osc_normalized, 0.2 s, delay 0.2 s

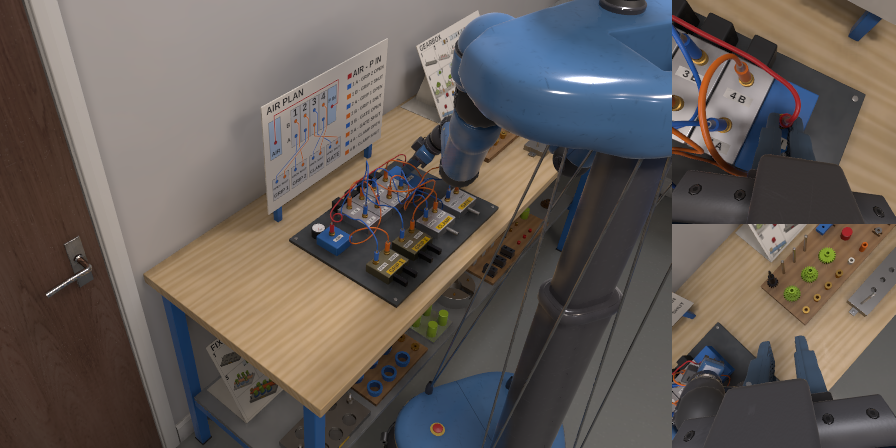R 571 -176 366, 56 -10 -82, -15 -99 2, 24. L 616 76 79, 39 39 -83, 71 -70 1, 11. Base. Camera -840 854 1279, 70 -26 -66, -33 -94 2

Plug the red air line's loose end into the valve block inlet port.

[0.000, 0.000, 0.000, 0.000, 0.000, 0.000, 0.48, -0.001, 0.000, -0.048, 0.000, 0.000, 0.000, 1.00, 0.000, 0.000, 0.000]
